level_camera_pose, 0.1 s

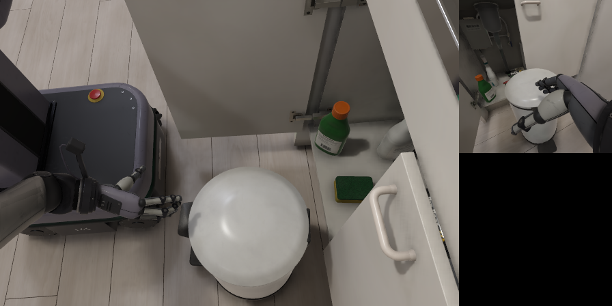R -184 633 250, 54 59 60, 74 0 -67, 81, tips 13 -10 103, 18 89 104, 3 90 105, -11 90 102. Camera 1081, -7 89 44, 100 8 0
R454658312554559560574500433081t500500500i500500500m500500500r500500500

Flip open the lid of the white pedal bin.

R444662311561560551564500423081
